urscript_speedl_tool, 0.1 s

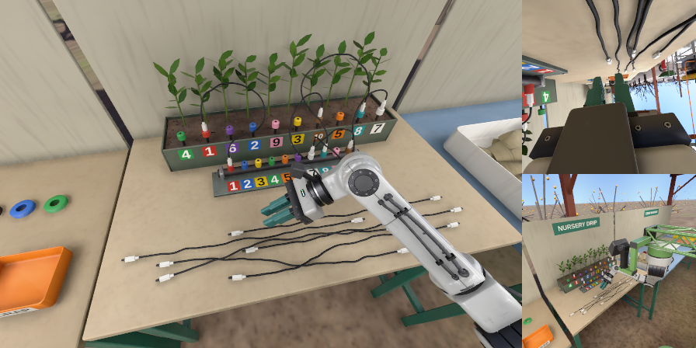R 19 469 260, -79 60 -13, 18 3 -98, 19. Base. Head -12 50. Camera 536, 0 77 64, 100 0 0

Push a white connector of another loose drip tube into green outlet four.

speedl(in_tool([-0.003, 0.009, 0.021, 0.03, -0.08, 0.09]), a=5)
rq_move(203)
set_base([0.000, 0.000, 0.00])
set_head([0.00, 0.00])
